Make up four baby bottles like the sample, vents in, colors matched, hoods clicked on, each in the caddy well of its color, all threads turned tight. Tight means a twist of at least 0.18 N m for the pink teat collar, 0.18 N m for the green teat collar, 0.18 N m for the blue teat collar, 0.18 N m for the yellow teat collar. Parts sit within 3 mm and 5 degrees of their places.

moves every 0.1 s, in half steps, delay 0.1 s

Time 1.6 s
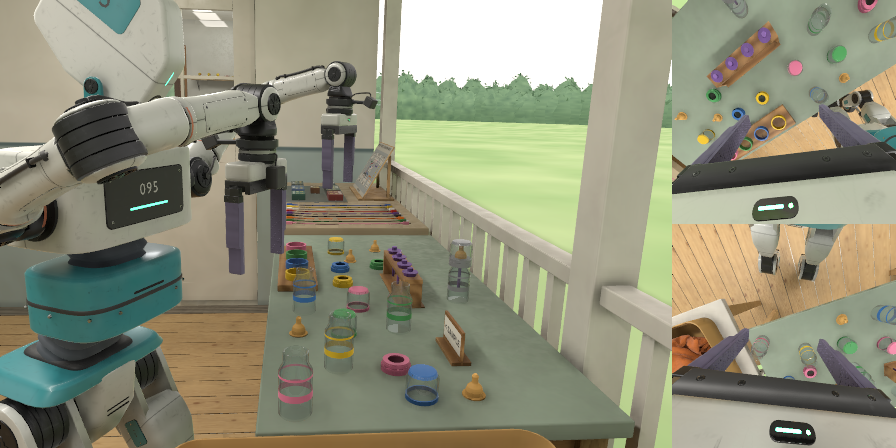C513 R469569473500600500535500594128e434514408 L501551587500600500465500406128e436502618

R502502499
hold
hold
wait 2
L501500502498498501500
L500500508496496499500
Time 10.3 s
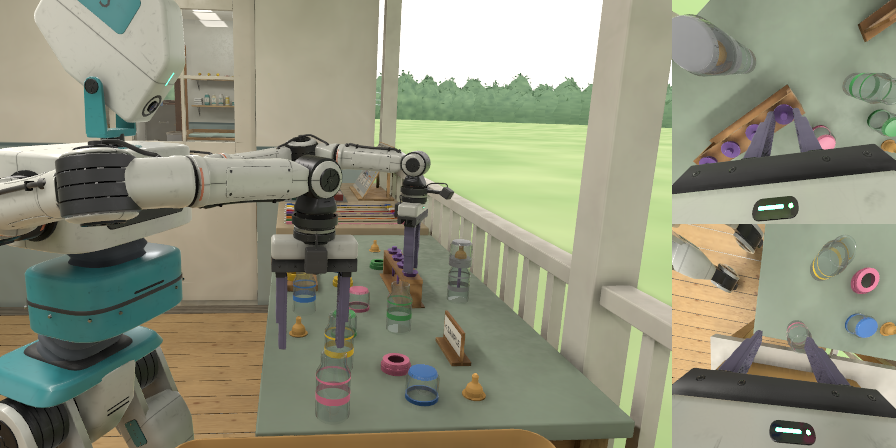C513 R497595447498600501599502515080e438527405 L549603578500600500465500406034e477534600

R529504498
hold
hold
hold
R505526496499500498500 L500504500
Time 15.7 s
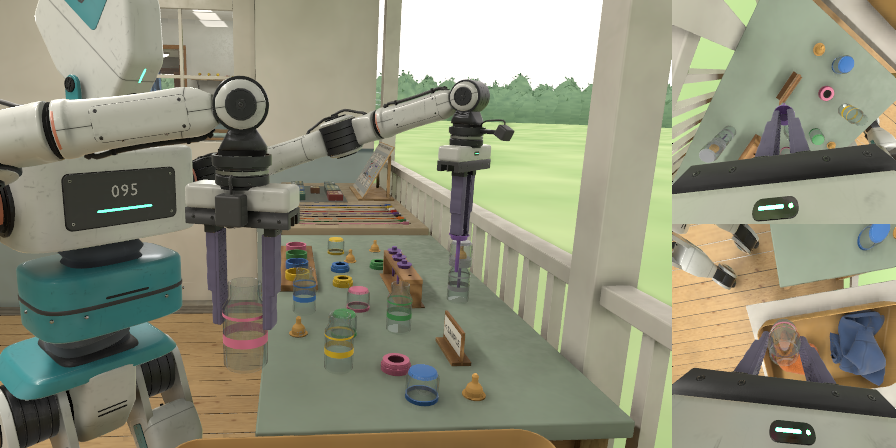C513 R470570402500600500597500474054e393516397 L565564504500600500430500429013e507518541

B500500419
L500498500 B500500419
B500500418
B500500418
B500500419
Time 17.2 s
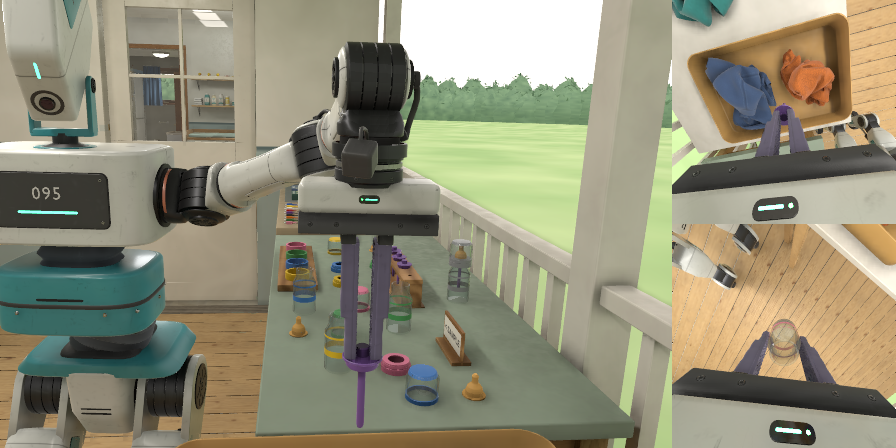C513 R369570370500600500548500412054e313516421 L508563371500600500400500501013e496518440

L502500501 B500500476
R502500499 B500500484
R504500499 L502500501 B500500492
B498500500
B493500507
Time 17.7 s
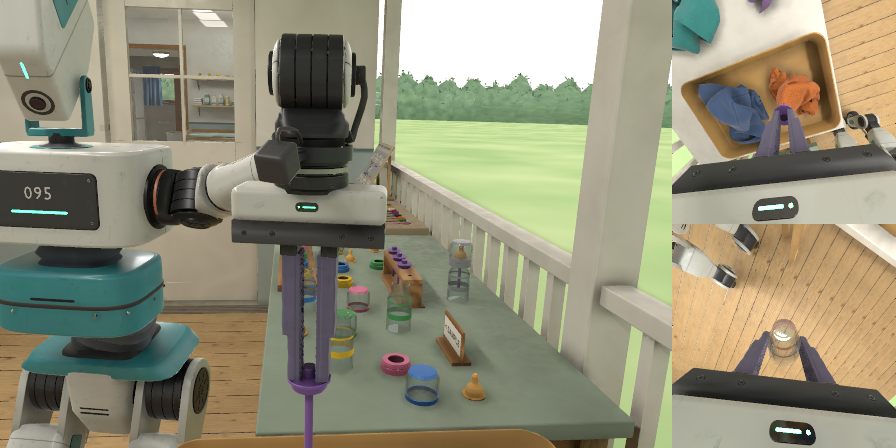C513 R360570371500600500542500409054e310516425 L499563363500600500400500508013e493518435

R501498502 B486500513
B479499519
B473499525
L501498504 B467499531
R502498501 B460499536
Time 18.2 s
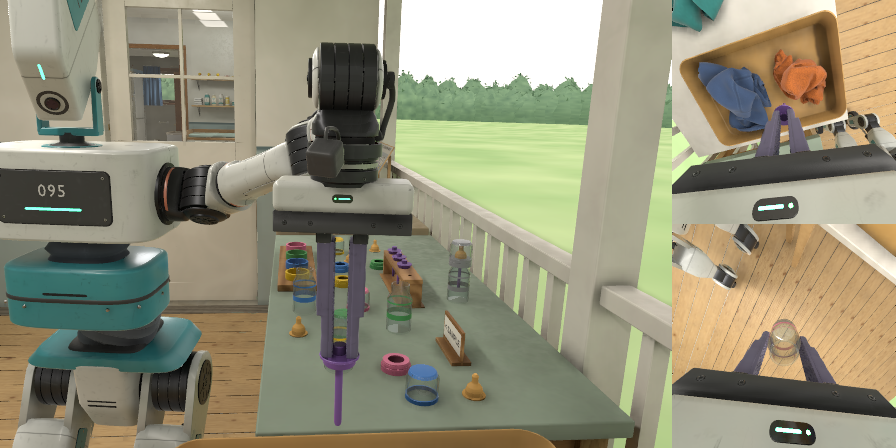C513 R370570380500600500548500412054e317516431 L509563382500600500400500501013e498518457

B454499541
L501498504 B450498546
B446497551
R500500500 B441497555
B437497558
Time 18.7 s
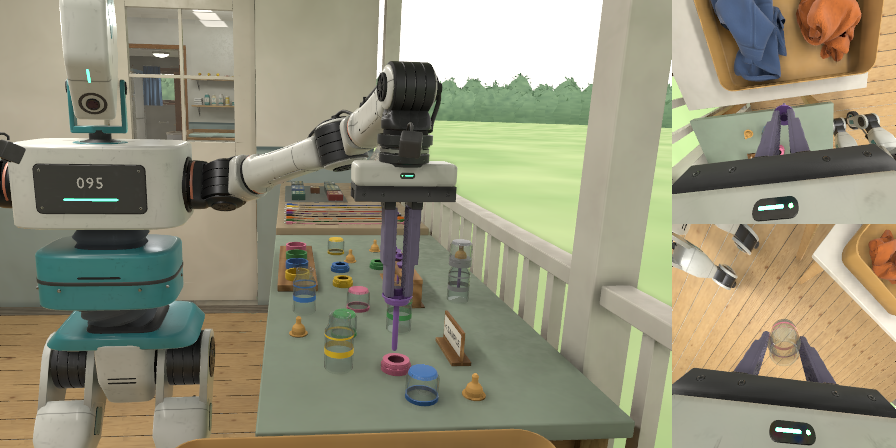C513 R392570407500600500563500422054e331516449 L528563433500600500401500484013e505518508

B434496560
B432496563
L498498501 B430496565
B429496565
B428495566
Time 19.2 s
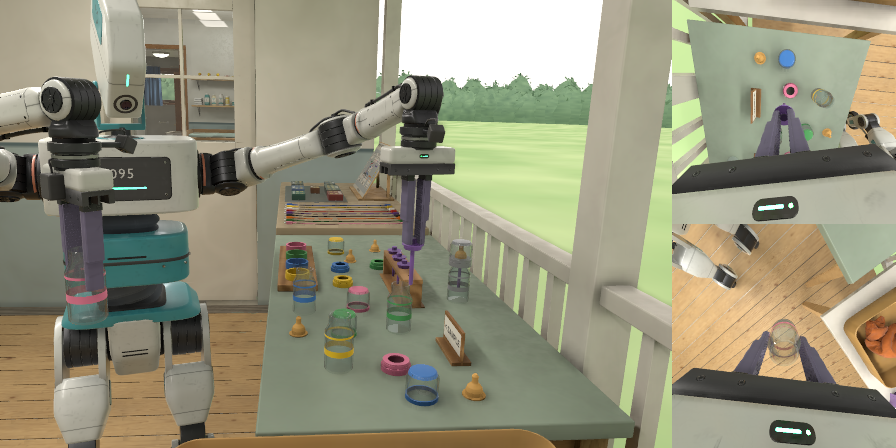C513 R413570449500600500579500439054e344516477 L539563508500600500408500461013e499518575

R500500500499498498500 B429495566
B430496565
B431496564
B433496562
B436497559
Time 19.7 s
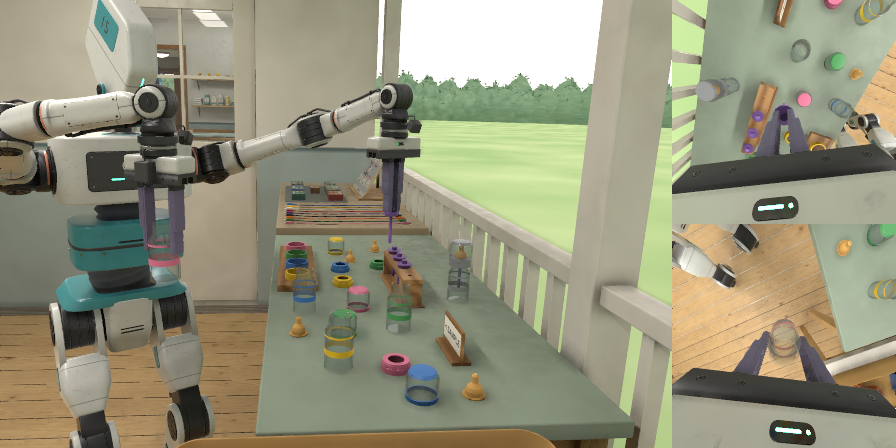C513 R424570498500600499592500462054e350516507 L532563586500600500421500439013e476518640

L499500498 B439497556
R499500498 B443497553
B448498548
B453498543
L501500498502500501500 B458498539
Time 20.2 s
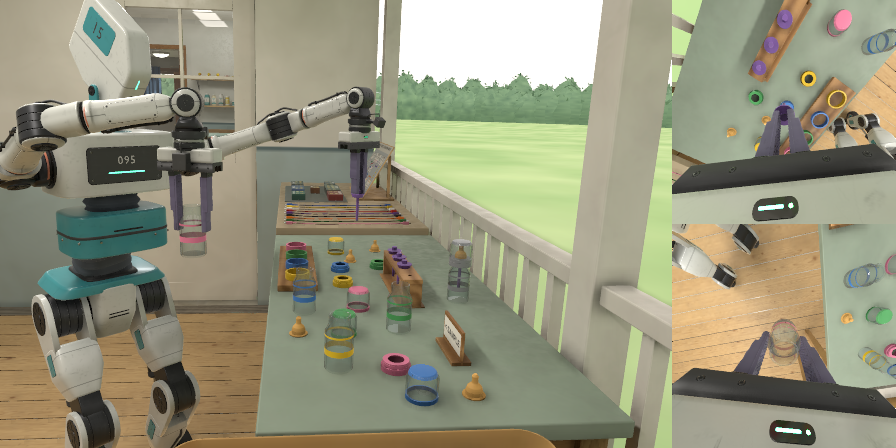C513 R423569535501600499598499479054e350516527 L513563641500600499433500426013e453518679

B463499534
L499500496 B470500528
R501502498 B476500522
R501502496 B483500516
R499502496501502502500 L501500496 B490500509
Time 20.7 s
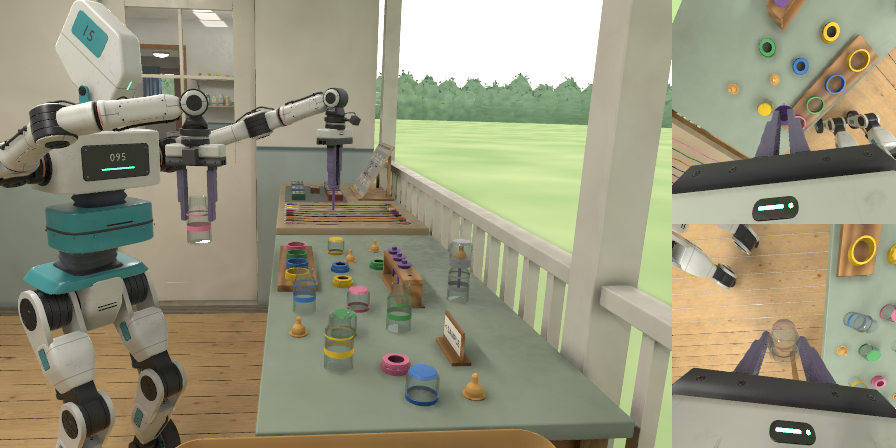C513 R420570559501600499600499492054e347516543 L495563676500600500443500418013e429518707

R499500498
hold
L502502499
hold
hold
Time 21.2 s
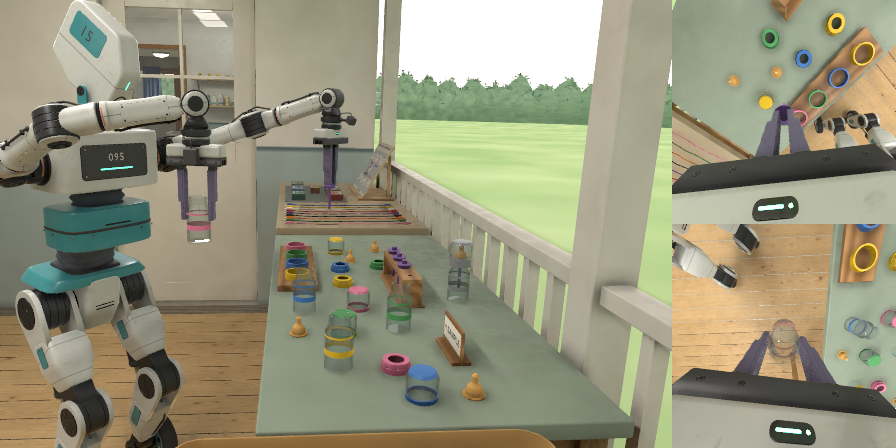C513 R419570561500600500600500492054e347516543 L494563678499600501444500417013e429518707

hold
hold
B501500501
B506500507
B514500518
B524501530
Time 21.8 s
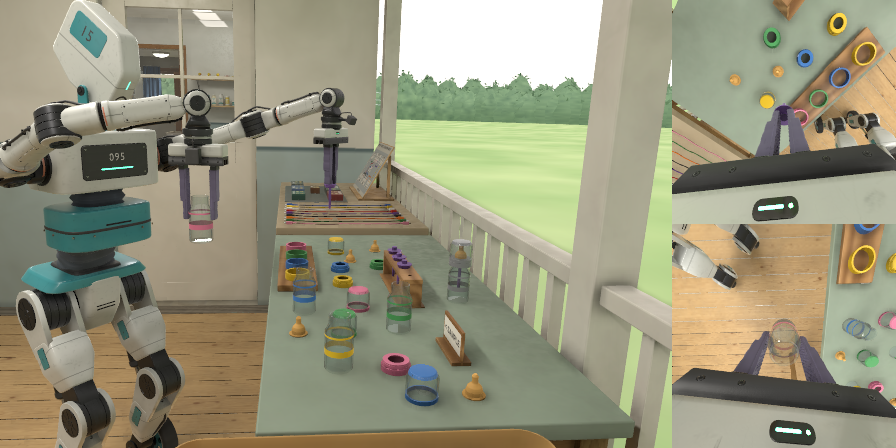C513 R423569562500600500600500495054e352516543 L495563681500600501446500416013e429518708

R504502501 L502504501 B533501541
L501502504 B542502551
B548503560
R502500501 B553503567
L501502502 B557503572
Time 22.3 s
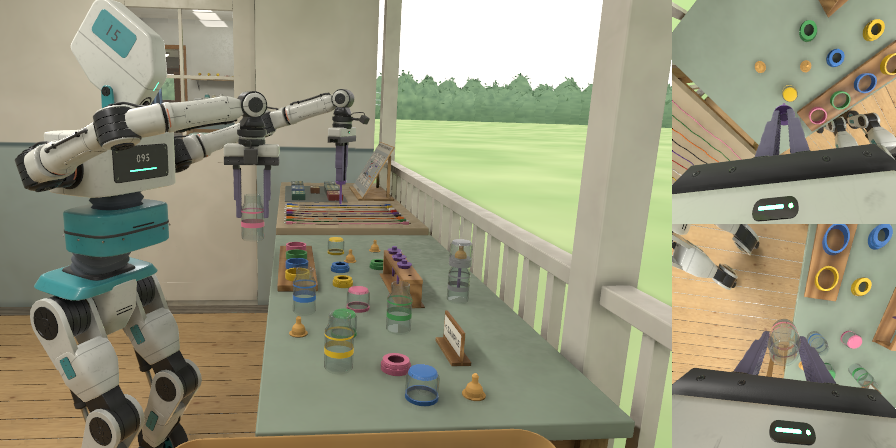C513 R459570575500600500599500515054e393516542 L504563707500600500464500407013e434518720

R501500502 B560504575
B561505577
L501502502 B560505576
B558504573
B554503568
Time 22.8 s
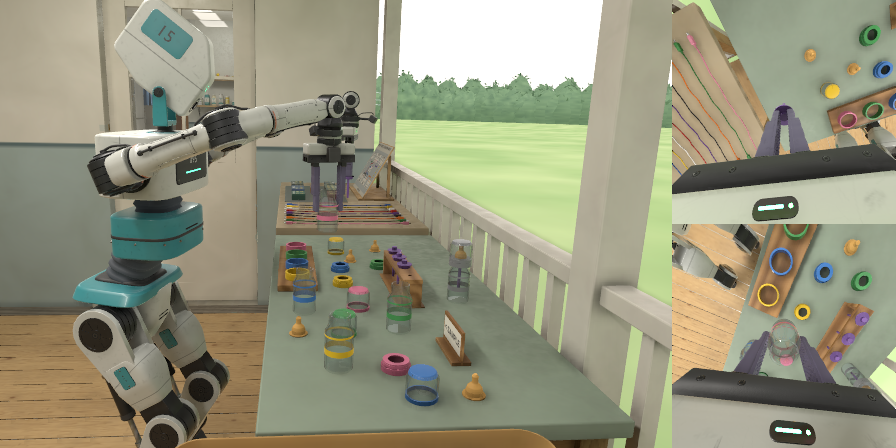C513 R502570605500600499590500543054e449516555 L509564744499600500492500400013e438518737

B549503562
B543502553
B535501544
L499498498 B526501533
R497498497 B517501522
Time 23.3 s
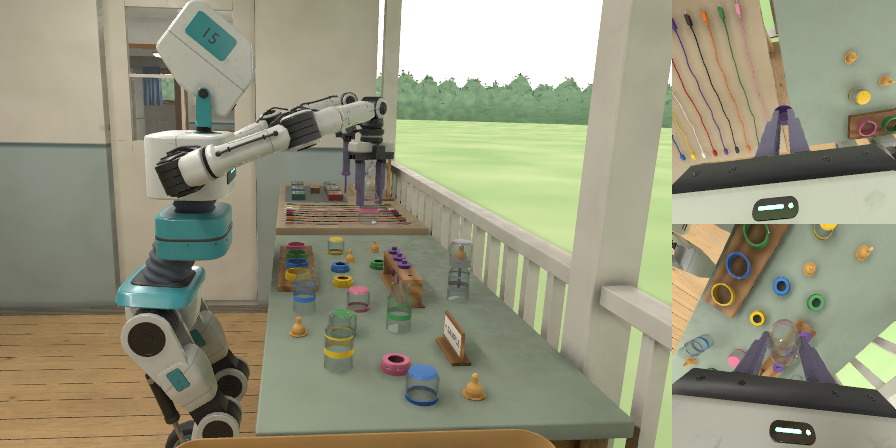C513 R526570631500600499581501559054e482516572 L506564769499600500511500401013e437518748

L499498498 B508500511
R499498496 L501498498 B501500510
B499500520
L496500501 B500500531
R499500504 B501500529
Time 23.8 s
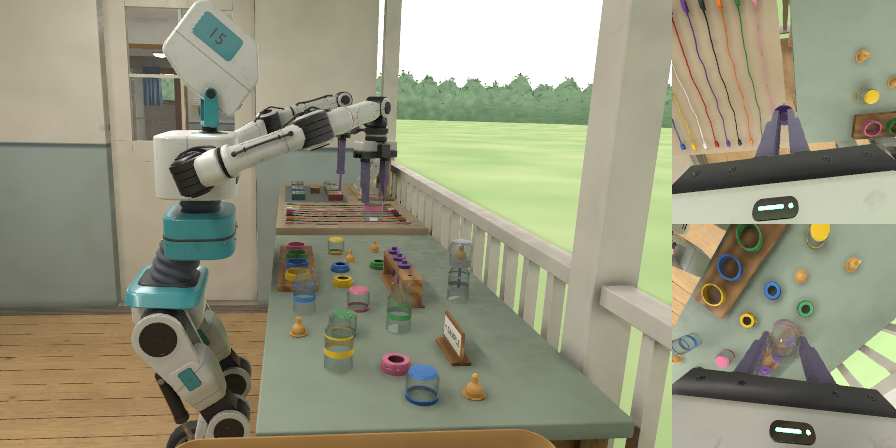C513 R527570641500600500576500565054e488516578 L497563777499600500518501402013e430518752

B500500515
L503498497
hold
hold
hold
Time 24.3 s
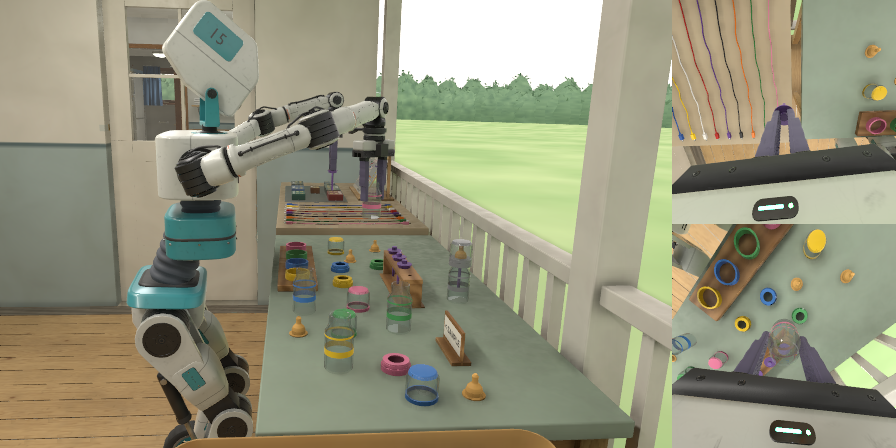C513 R526570644500600500575500566054e489516581 L493563779499600500521500402013e427518752

hold
R499500498
hold
hold
hold
B500500504
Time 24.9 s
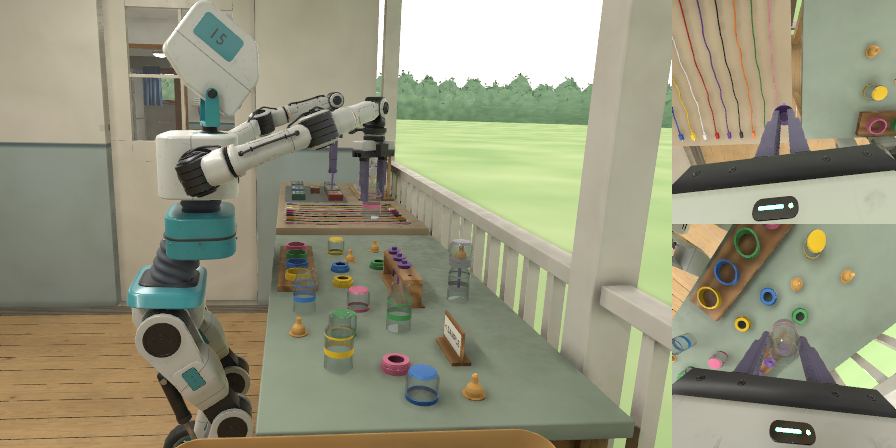C513 R526570644500600500575500567054e489516580 L493563780499600500521500402013e427518752

B500500516
B500500526
L497500503 B500500525
L498500501 B500500513
hold
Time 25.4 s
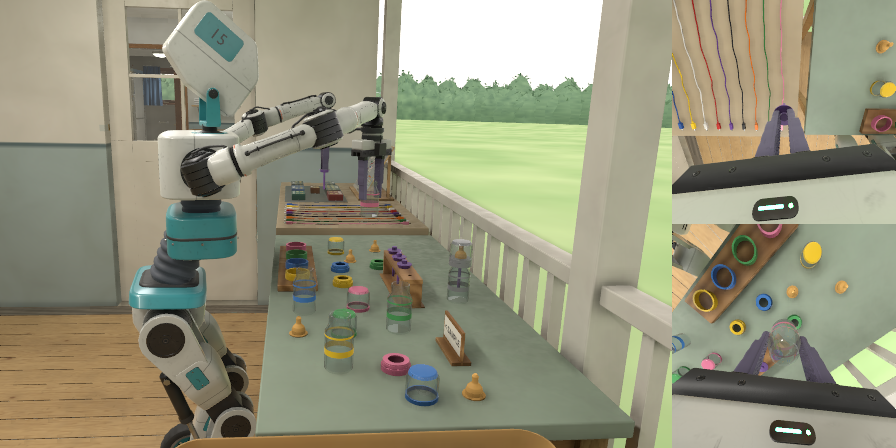C513 R525570653500600499570500571054e492516587 L482564786500600500528500404013e418518755

L503500497
L502500499
hold
hold
hold
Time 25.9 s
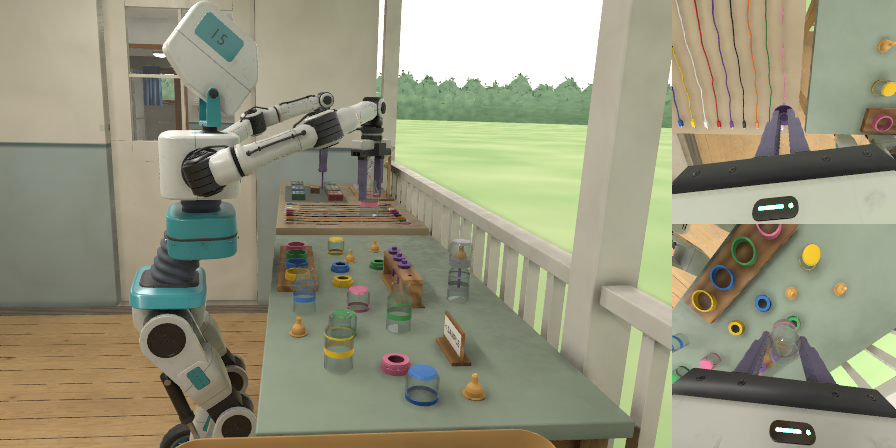C513 R525570653500600500570500571054e492516587 L483563786499600500527500404013e419518754

R478502511
R455506524
R433510535
R417516544501500502500
R410520546
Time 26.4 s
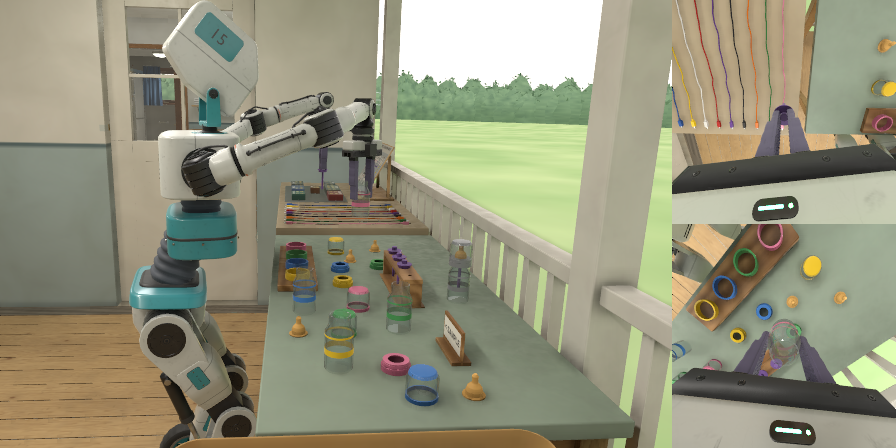C513 R514572659501600500570500571054e491515589 L483563786499600500527500404013e419518754

R412524546
R412526546
R412526546
R413528545
R415532545
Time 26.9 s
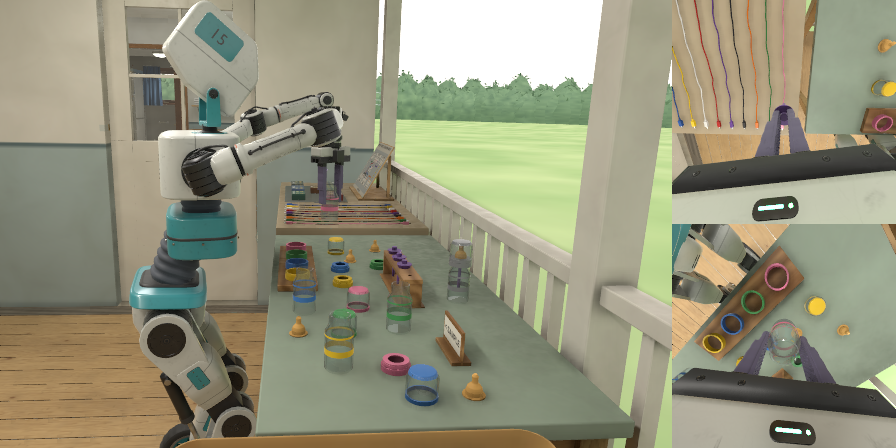C513 R489578672500600500570500571054e489516598 L483563786499600500527500404013e419518754

R417538544
R421544541
R437548532e484510538
R457550524
R479546513
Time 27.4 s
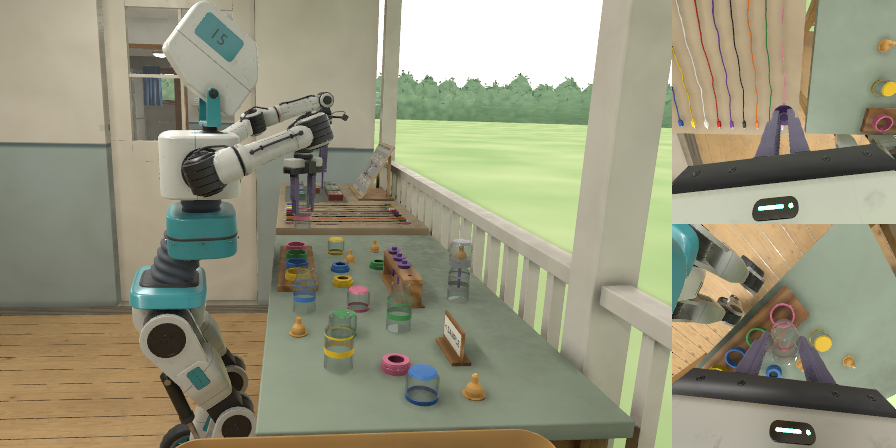C513 R469590682500600500570500571054e484519609 L483563786499600500527500404013e419518754

R493538504
R500528500
R500520500
hold
R500502500
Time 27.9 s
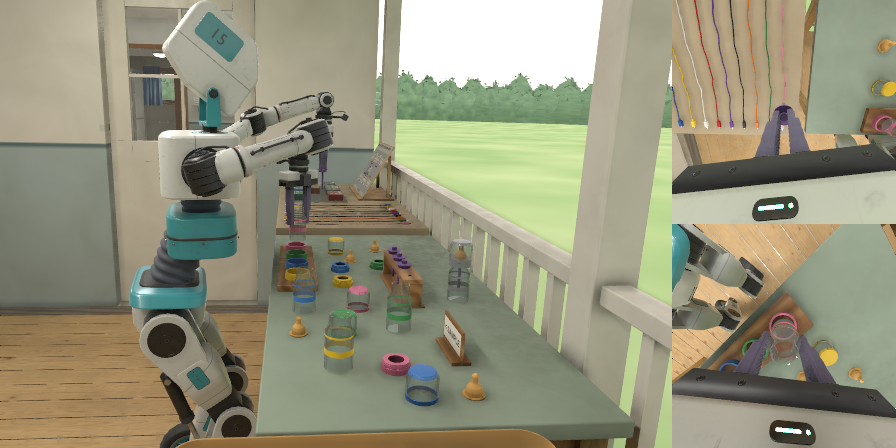C513 R468598683500600500570500571054e485522610 L483563786499600500527500404013e419518754

hold
hold
R496506501
R492512500
R494518500
R498520501
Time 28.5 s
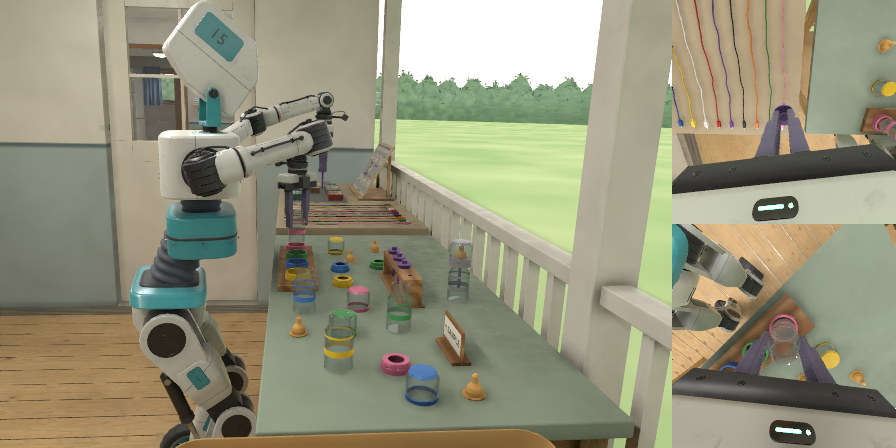C513 R466601683500600500570500571054e485523611 L483563786499600500527500404013e419518754

R500518500
R500514500
R500508500
hold
hold
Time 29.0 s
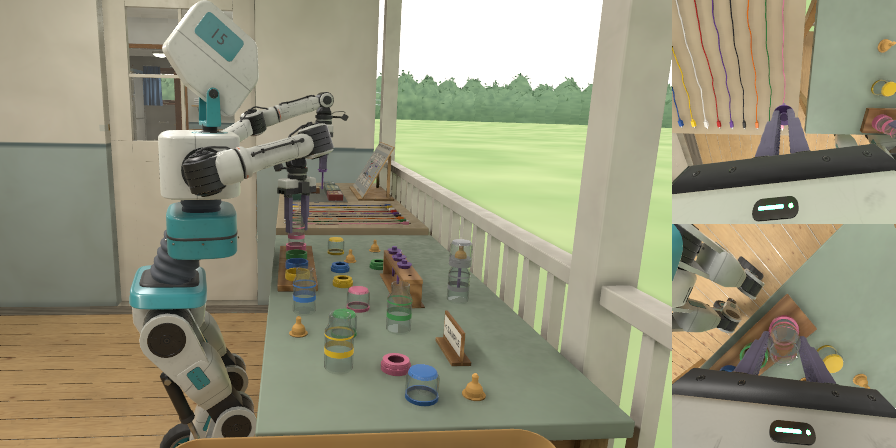C513 R466604683500600500570500571054e485525611 L483563786499600500527500404013e419518754

R500510500
R500518500500500500518
R500514500
hold
hold
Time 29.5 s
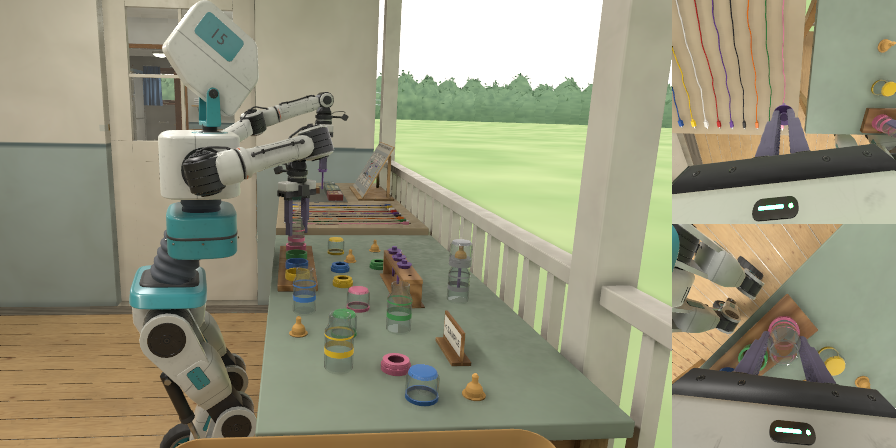C513 R466607683500600500570500571067e485526612 L483563786499600500527500404013e419518754

hold
hold
R500494500 L499498496
R500474500 L497492478500504500500
R500448500500500500508 L492486454499508498500
R499422498 L487486429499512498500
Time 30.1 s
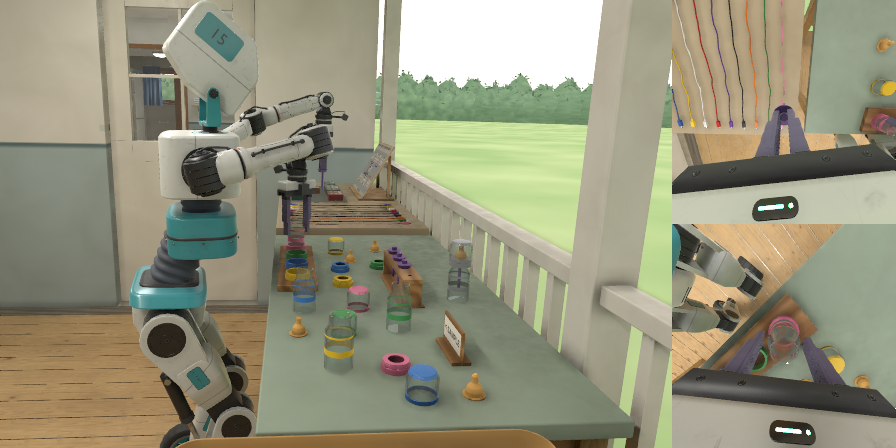C513 R466603683500600500570500571072e485524611 L483562782499600500525500403013e416518756

R500410487500502500500 L485488409500514500500
R506434452500508500500 L484492398498516501500
R514466414500512500500 L482494395496516501500e475496506
R516486395500514500500 L482496395496516501500
R513492392498516501500e525480398 L483498396498516501500
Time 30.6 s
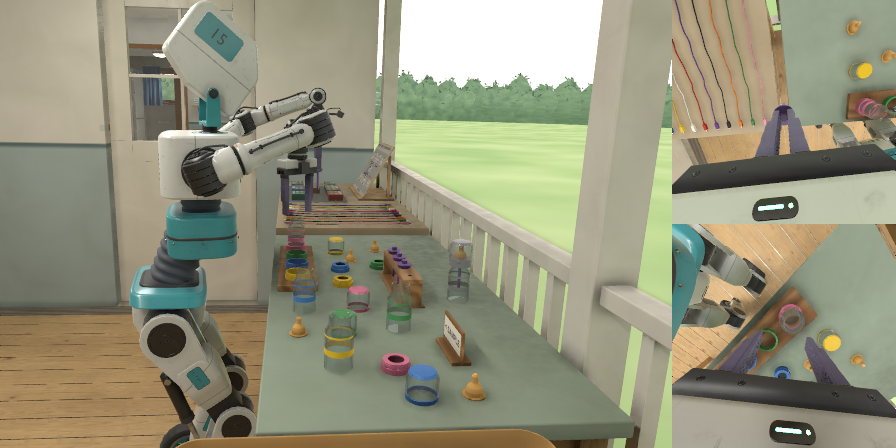C513 R468587671500600501575499567080e489515595 L478560757500600501512501401013e407518759

R513496393498516501500 L483500396498516501500
R513498393498516501500 L485500396498516501500
R515500391498516501500 L485500396496516501500
R515500391498516501500 L484502394497516503500e515480487
R515500391498514501500 L483504396499516502500
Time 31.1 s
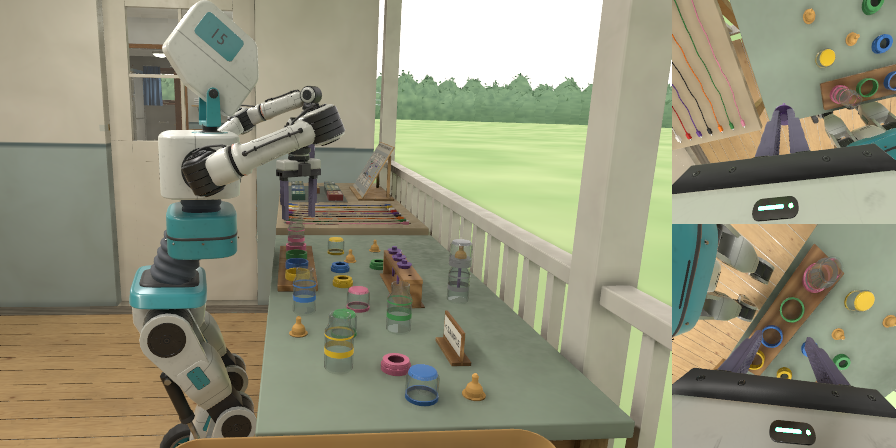C513 R472585641501600501584499555080e492513565 L474560729501600501497501400013e409515757

R515500391496514501500e483508388 L483502396498516501500
R515500391496516501500e474512387 L483504396498516501500
R513502392498516501500e464520390 L485506396498516501500
R515504391498516501500e455528388 L485508396498516501500
R515504393499516502500e446534391 L484510400498516501500
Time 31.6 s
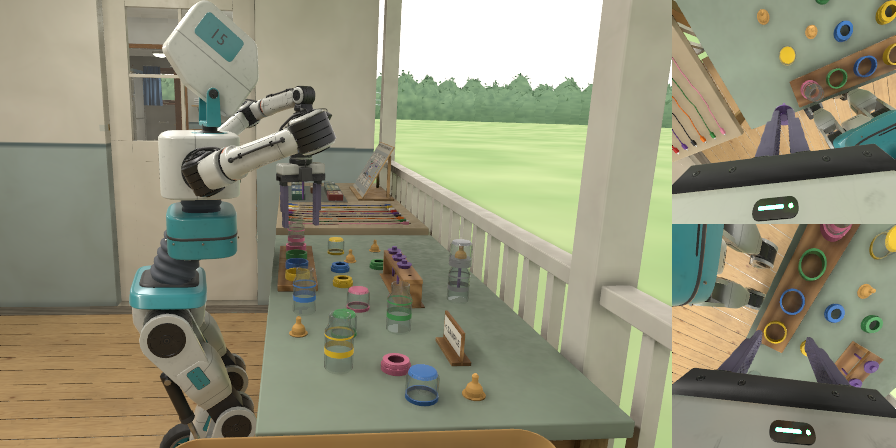C513 R476585612501600501591499542080e484518533 L469561701500600501482501402013e417509751

R515504391499516502500 L486514412498514501500
R513504392498514501500 L489520430498510501500
R513504393498514499500 L494528460498506501500
R515506393496516499500 L498532488
R515508391496516501500 L501528502
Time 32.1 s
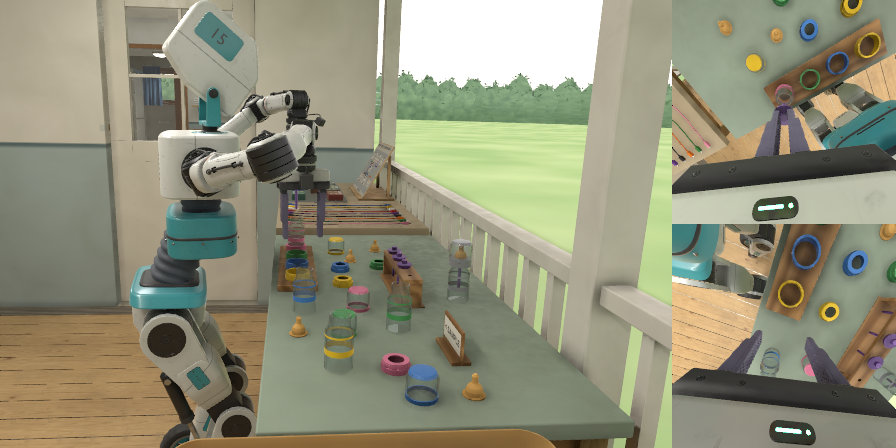C513 R480586583501600501596499529080e463532507 L466567683500600501472501404013e425507745

R516510395498516501500 L501520502
R513514406498514501500 L500510500
R510520424496510501500
R506528456
R502532487498502499500
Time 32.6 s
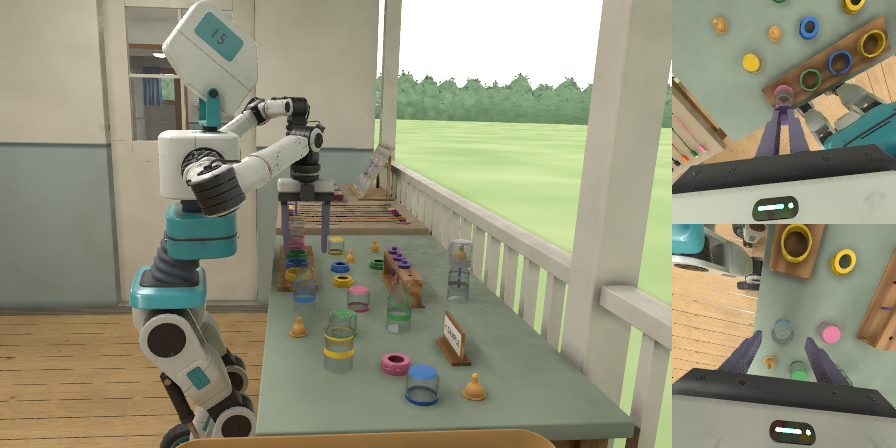C513 R483590559500600501599500517080e444544498 L466571683500600500472500404013e425508746

R502528499
R500522500
R500512500500500500500
hold
hold
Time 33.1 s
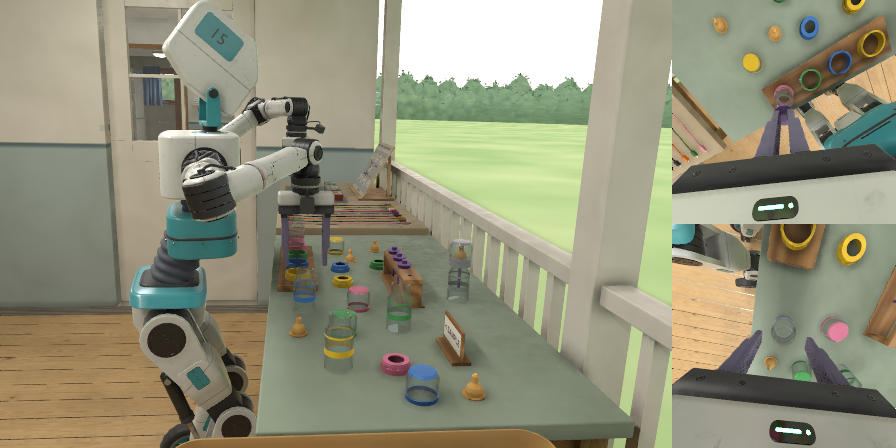C513 R483596558500600500599500516080e442544497 L466571683500600500472500404013e425508746

R498526501 L500530500
R498554501 L498562501
R498564501 L499580502e507528510
R498556501 L501578502498500499500e505526509
R500542500 L500560500
